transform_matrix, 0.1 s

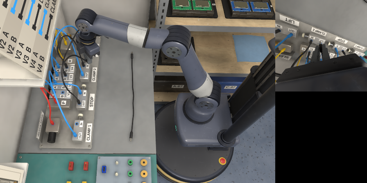R 604 -117 148, 10 7 -99, -62 79 0, 11. Base. Camera 426 545 1073, -4 -48 -88, -100 1 4
matrix: -0.780 -0.618 0.099 0.604 -0.614 0.786 0.073 -0.117 -0.123 -0.004 -0.992 0.148; gripper: 0.011
base: 0.000 0.000 0.000

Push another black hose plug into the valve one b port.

matrix: -0.827 -0.514 0.229 0.641 -0.496 0.858 0.134 -0.083 -0.265 -0.003 -0.964 0.153; gripper: 0.000
